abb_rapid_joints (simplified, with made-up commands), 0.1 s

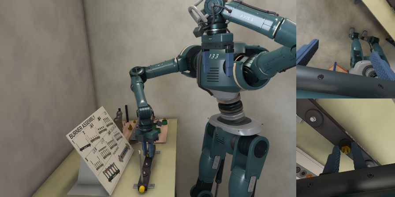R joints 81 23 -114 95 -102 64 -131, 417 -80 47, 0 0 -100, -47 88 0, 25. L joints 146 71 -103 119 127 -115 54, 290 308 475, 0 0 -100, 0 -100 0, 110. Torso joints 478. Base. Camera 842 1045 615, -36 -90 -24, -92 39 -8
T_ROB_R: MoveAbsJ [81.3,23.2,-114.5,95.4,-101.6,63.5,-131.1], v10, fine, tool0;
T_ROB_R: g_MoveTo 25.1;
T_ROB_L: MoveAbsJ [146.4,70.6,-103.3,118.7,127.0,-115.2,54.4], v10, fine, tool0;
T_ROB_L: g_MoveTo 110.0;
Set_torso [478.5];
Set_base [0.0,0.0,0.0];

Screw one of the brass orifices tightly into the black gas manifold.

T_ROB_R: MoveAbsJ [82.4,22.7,-116.0,95.6,-100.9,62.5,-156.0], v60, fine, tool0;
